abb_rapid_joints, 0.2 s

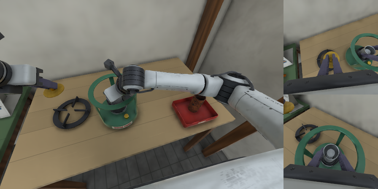R joints 65 22 -77 108 -141 76 52, 519 33 164, 53 31 -79, 50 -86 0, 57. L joints 55 56 -40 122 -122 92 41, 522 256 271, 57 -8 -82, -15 -99 -1, 14. Torso joints 380. Base. Head -13 50. Camera 145 -17 584, 63 -14 -77, -22 -98 0
T_ROB_R: MoveAbsJ [65.0,21.6,-76.7,107.5,-140.6,75.8,52.2], vmax, fine, tool0;
T_ROB_R: g_MoveTo 57.0;
T_ROB_L: MoveAbsJ [54.9,55.6,-39.7,122.1,-121.9,91.7,41.1], vmax, fine, tool0;
T_ROB_L: g_MoveTo 14.3;
Set_torso [379.7];
Set_base [0.0,0.0,0.0];
Set_head [-12.8,50.0];

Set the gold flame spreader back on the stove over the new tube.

T_ROB_R: MoveAbsJ [64.9,21.6,-76.8,107.5,-140.7,75.7,52.2], vmax, fine, tool0;
T_ROB_R: g_MoveTo 80.0;
T_ROB_L: g_MoveTo 0.0;
Set_base [0.1,0.0,0.0];
Set_head [-12.7,49.9];
